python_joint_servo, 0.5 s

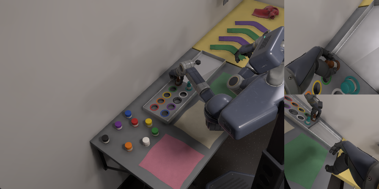R joints -21 57 65 107 -19 -115 -74, 475 -294 980, 0 0 -100, 92 40 0, 46, tips 15 16 124, 24 77 125, 7 77 125, -10 40 66, -22 39 59. L joints -35 53 38 51 -34 -60 8, 671 35 849, -1 0 -100, -100 -2 1, 20, tips 15 -27 124, 24 -61 126, 6 -64 125, -10 -42 56, -22 -41 51. Torso joints 582. Base. Camera -513 774 2207, 64 -26 -72, -47 -87 -11
right.servo_j([-0.364, 0.994, 1.138, 1.864, -0.331, -2.013, -1.292])
right.gripper.move(0.046)
right.move_thumb(0.015, 0.016, 0.124)
right.move_index(0.024, 0.077, 0.125)
right.move_middle(0.007, 0.077, 0.125)
right.move_ring(-0.010, 0.040, 0.066)
right.move_little(-0.022, 0.039, 0.059)
left.servo_j([-0.607, 0.923, 0.667, 0.895, -0.598, -1.051, 0.136])
left.gripper.move(0.020)
left.move_thumb(0.015, -0.027, 0.124)
left.move_index(0.024, -0.061, 0.126)
left.move_middle(0.006, -0.064, 0.125)
left.move_ring(-0.010, -0.042, 0.056)
left.move_little(-0.022, -0.041, 0.051)
torso.move(0.582)
base.move(0.000, 0.000, 0.000)

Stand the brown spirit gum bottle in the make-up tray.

right.servo_j([-0.364, 0.994, 1.138, 1.863, -0.332, -2.012, -1.291])
right.gripper.move(0.047)
right.move_little(-0.021, 0.039, 0.058)
left.servo_j([-0.605, 0.919, 0.667, 0.888, -0.596, -1.042, 0.138])
left.gripper.move(0.023)
left.move_thumb(0.016, -0.025, 0.124)
left.move_index(0.024, -0.063, 0.126)
left.move_middle(0.006, -0.066, 0.125)
left.move_ring(-0.011, -0.042, 0.056)
left.move_little(-0.021, -0.041, 0.051)
